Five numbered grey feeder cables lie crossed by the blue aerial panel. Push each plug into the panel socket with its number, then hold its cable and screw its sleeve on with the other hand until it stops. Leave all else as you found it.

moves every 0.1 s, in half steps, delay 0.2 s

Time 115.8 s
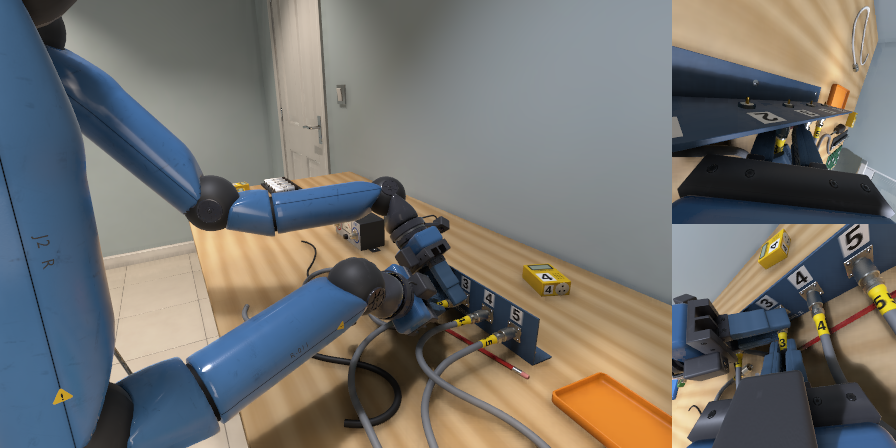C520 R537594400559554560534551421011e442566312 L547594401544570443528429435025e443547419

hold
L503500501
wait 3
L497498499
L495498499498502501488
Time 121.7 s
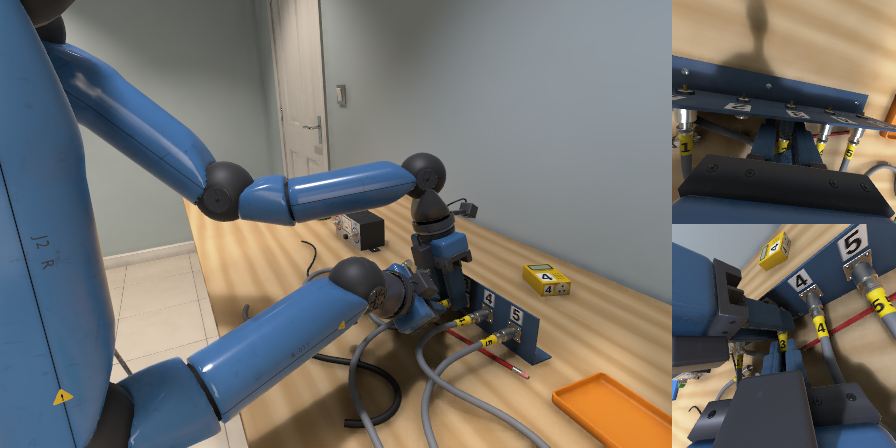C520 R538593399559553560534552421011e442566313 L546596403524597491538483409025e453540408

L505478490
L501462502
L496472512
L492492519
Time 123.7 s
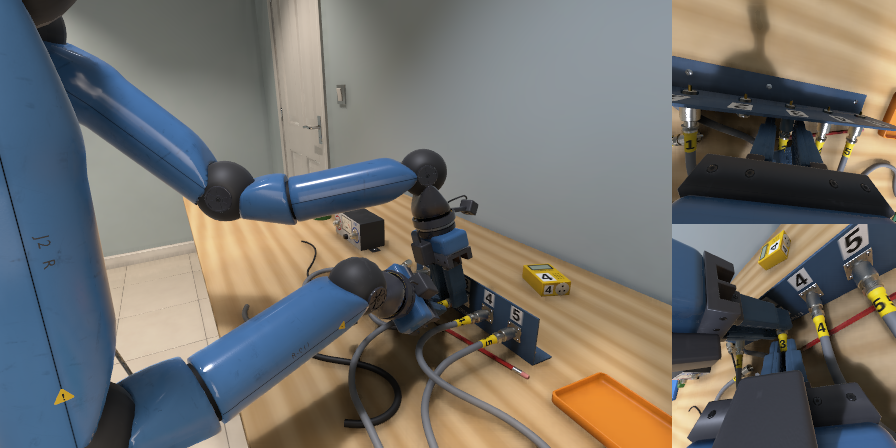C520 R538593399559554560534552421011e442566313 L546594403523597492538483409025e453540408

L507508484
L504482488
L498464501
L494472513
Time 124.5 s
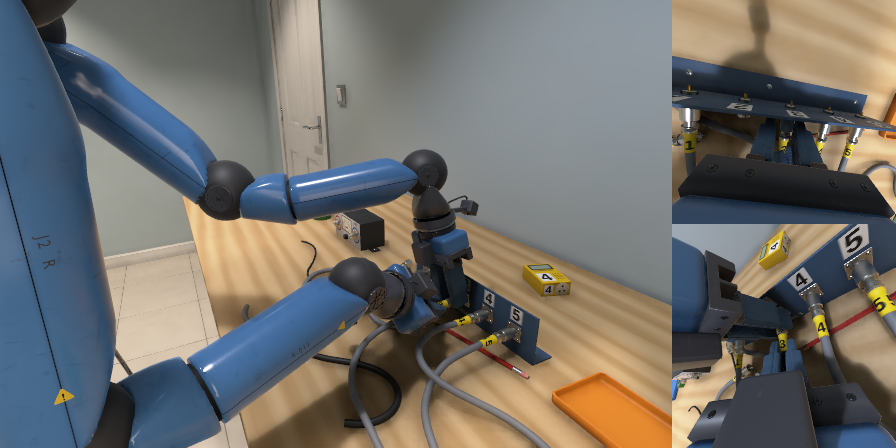C520 R538594399559554560534552421011e442566313 L546594403523597492538483409025e453539408

R501502502 L499498503500500500500
hold
R500502504
hold
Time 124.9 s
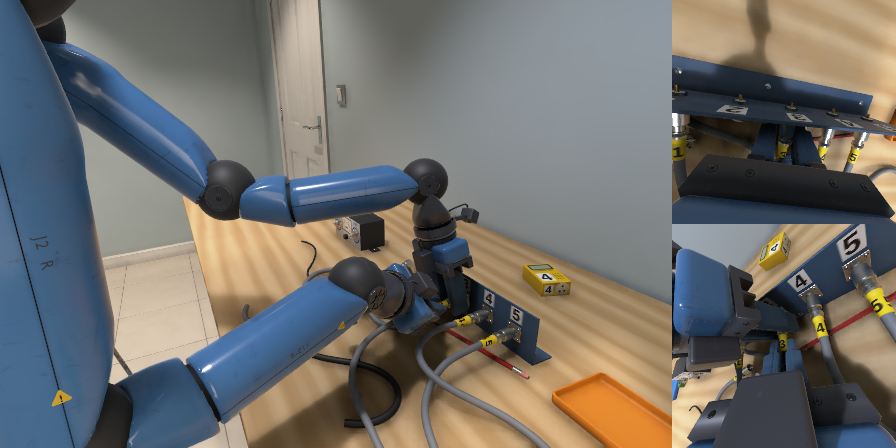C520 R538593399559553560534552421011e442566312 L546597403523597491538483409025e453539408

hold
R501500502
hold
hold
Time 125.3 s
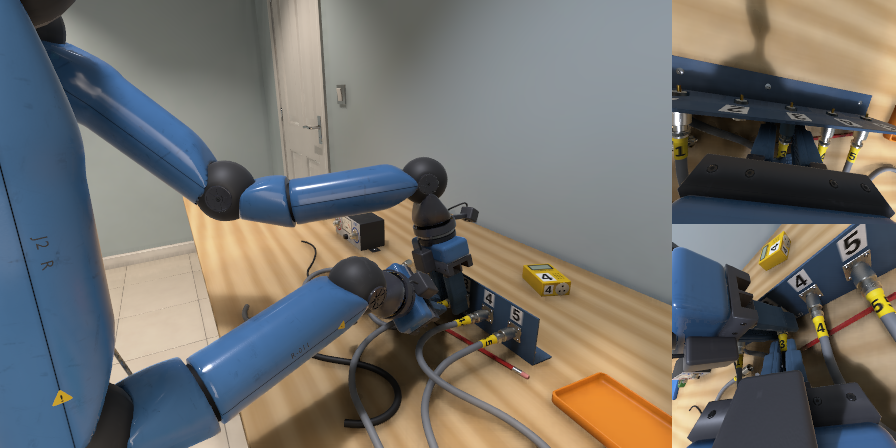C520 R538593399559554560534552421011e442566312 L546597403523597491538483409025e453539408

R499500503
R500500500
hold
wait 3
R499500503500500500513
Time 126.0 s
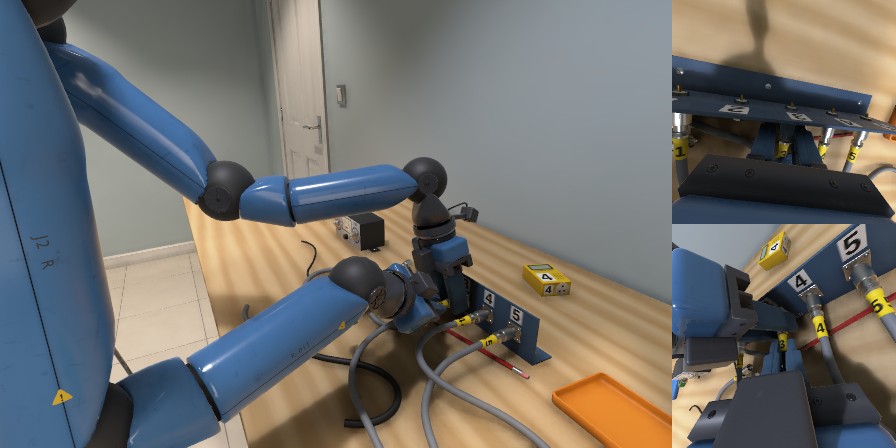C520 R538593399559554561534552421011e442566312 L546597403523597491538483409025e453539408

L499498503
R501502502
hold
hold
hold
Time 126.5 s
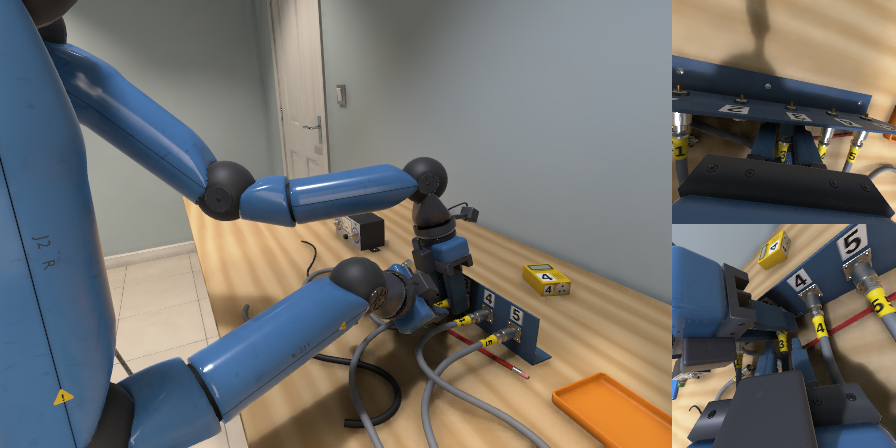C520 R538593399559554560534552421024e442566313 L547596403523597491538483409025e453539408

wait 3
R498498501
R493492497 L499490503503500501500
R486482488 L497474502508500502500
R480462479 L489452502511498503512
R475440471 L479432501513498499500
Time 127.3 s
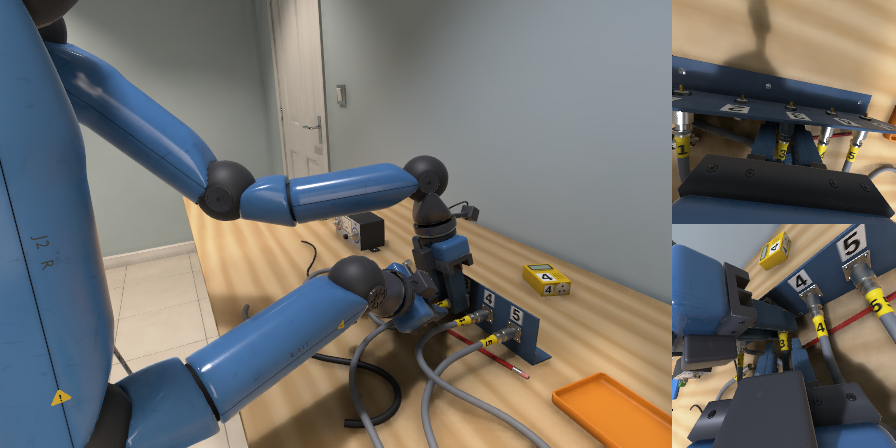C520 R537592399559554560534552421024e442566312 L546595403522597493538485409025e453539408

R474434457495500503512 L472422500511498491500
R477448435486498511500 L467422503504498484500
R481464418482494516500 L468432505500498481500
R483472417482490516500 L475450506500498484500
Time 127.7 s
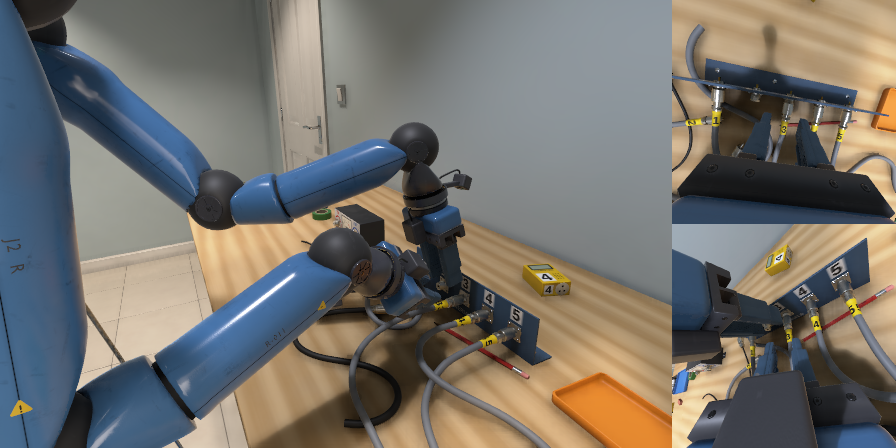C520 R532580390557557559533550420024e436565309 L542580404527596501539490408036e450542406

R484478428485488514500 L486470504499500491500
R489484446487490510500 L496488500
R494490466492492507500 L499498498500500500500
R499496487
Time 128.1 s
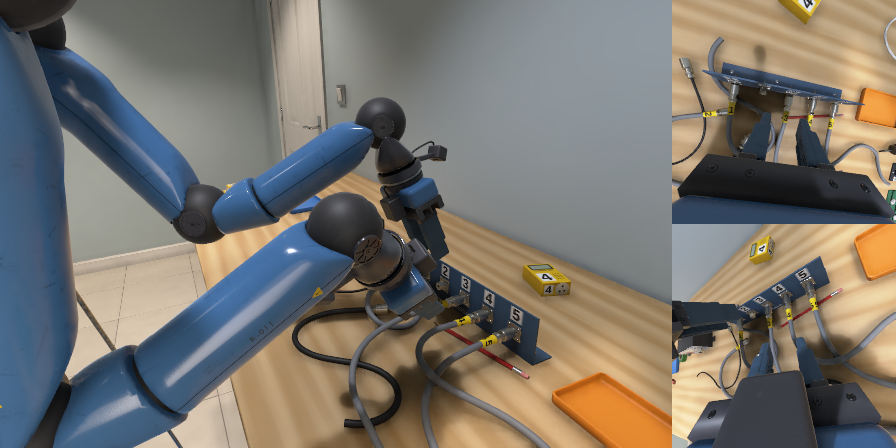C520 R527574373546569555534544417036e433564311 L537570405537593501539486409036e443548406

R501500497 L500500500
L500500500
hold
B500502497
B500507487
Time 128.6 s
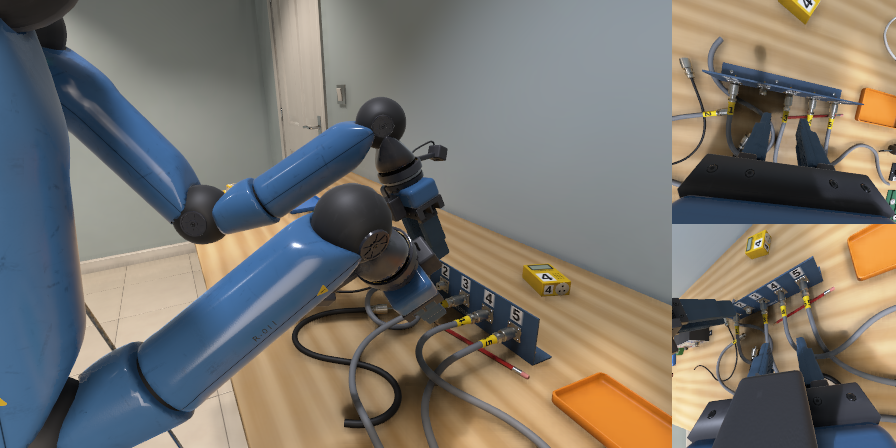C520 R527573370543571555535542417036e434565313 L537570405536593501539486409036e443548406

B500515472
B500522457
B500528445
B500533438
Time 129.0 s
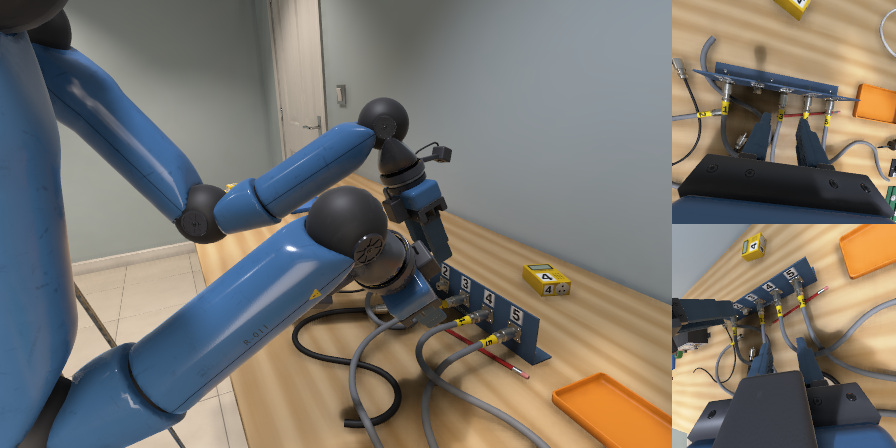C520 R526573367546571553532543415036e430565314 L538571401536593500535486407036e443548407

B501536433
B501535432
B501532436
B501529444
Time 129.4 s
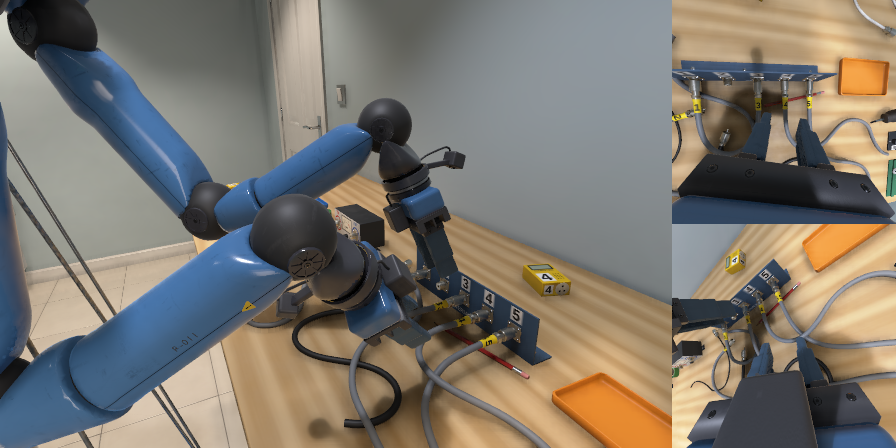C520 R519573356555571544515542411036e415565322 L537570387536593493517486402036e445548410

B501524454
B500516468
B500508483
hold
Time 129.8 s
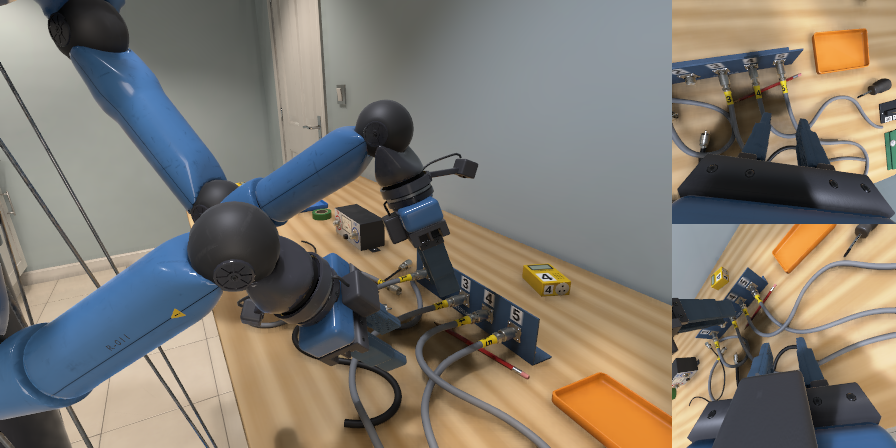C520 R512573347562571533500542409036e403565331 L534570375534593487500486401036e448548413

hold
hold
hold
hold
